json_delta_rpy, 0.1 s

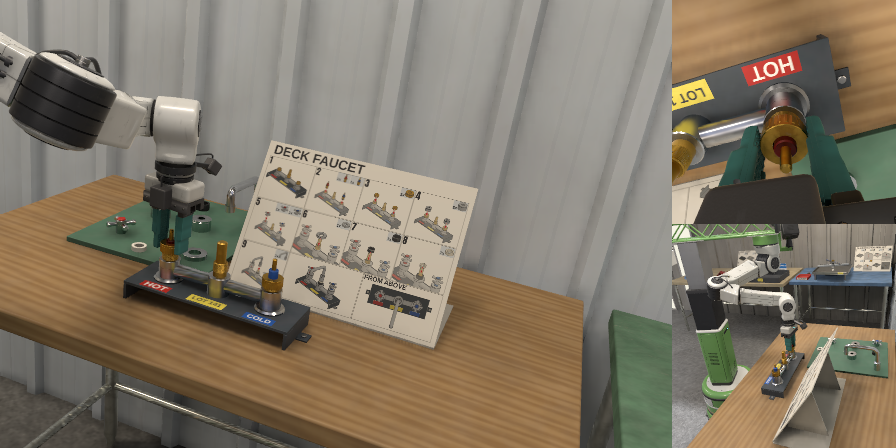R 455 -350 106, 0 0 -100, 37 93 0, 36. Base. Camera -639 -658 606, 94 2 -35, 7 -99 14

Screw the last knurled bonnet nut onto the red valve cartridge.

{"arm": {"position": {"x": 0.0, "y": 0.0, "z": -1.0}, "grip": 0.00}}
